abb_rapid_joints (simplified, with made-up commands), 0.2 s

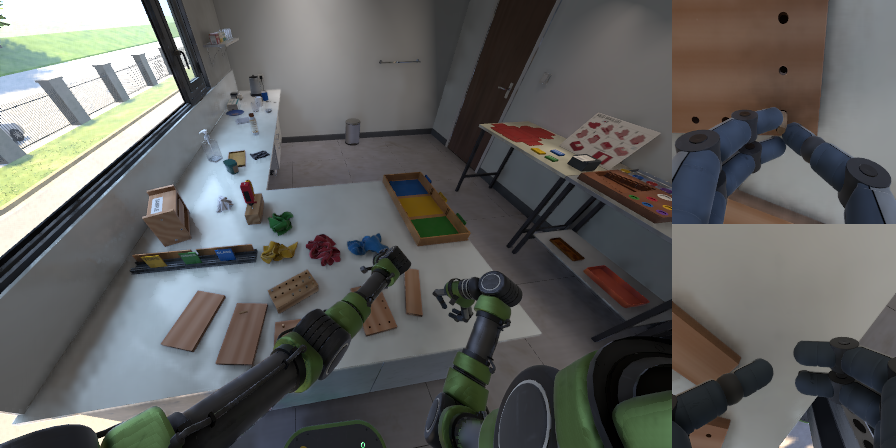R joints 40 4 110 38 -101 116, 434 -437 904, -3 -1 -100, -82 -58 3, 14, tips 0 -16 130, 12 15 130, -12 14 130. L joints -46 46 39 -32 -64 -123, 582 -226 872, -5 4 -100, 100 6 -5, 0, tips 0 8 146, 12 -10 147, -12 -5 146. Torso joints 654. Base. Head -6 43. Camera 116 -12 1665, 72 -7 -69, -10 -99 0
T_ROB_R: MoveAbsJ [40.1,4.2,109.9,37.7,-100.5,116.4], v10, fine, tool0;
T_ROB_R: g_MoveTo 13.5;
T_ROB_R: Set_thumb [0.0,-16.0,129.5];
T_ROB_R: Set_index [11.5,14.9,130.4];
T_ROB_R: Set_middle [-11.5,14.4,130.5];
T_ROB_L: MoveAbsJ [-46.0,46.2,39.3,-31.9,-64.4,-122.9], v10, fine, tool0;
T_ROB_L: g_MoveTo 0.0;
T_ROB_L: Set_thumb [0.0,7.5,145.8];
T_ROB_L: Set_index [11.5,-9.6,147.1];
T_ROB_L: Set_middle [-11.5,-5.2,145.5];
Set_torso [654.5];
Set_base [0.0,0.0,0.0];
Set_head [-5.9,43.3];

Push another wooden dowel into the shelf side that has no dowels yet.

T_ROB_R: g_MoveTo 13.6;
T_ROB_R: Set_index [11.5,15.5,130.9];
T_ROB_R: Set_middle [-11.5,13.9,129.9];
T_ROB_L: MoveAbsJ [-46.1,46.8,37.6,-32.2,-63.3,-122.1], v40, fine, tool0;
T_ROB_L: Set_thumb [0.0,3.7,144.0];
T_ROB_L: Set_index [11.5,-4.5,145.2];
T_ROB_L: Set_middle [-11.5,-4.9,145.4];
